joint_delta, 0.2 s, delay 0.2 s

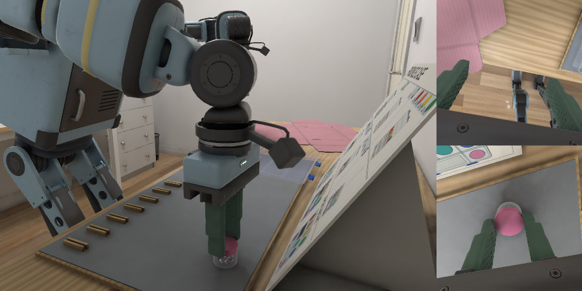R joints 110 44 -110 53 -78 71 -161, 605 -455 47, 0 1 -100, -22 -98 -1, 32. L joints 118 46 -96 112 90 -85 57, 472 205 169, 6 -1 -100, -15 -99 0, 90. Torso joints 440. Base. Camera 698 -790 265, -28 92 -26, 96 29 0

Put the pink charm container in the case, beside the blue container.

R583537468633495530586491 B500500500
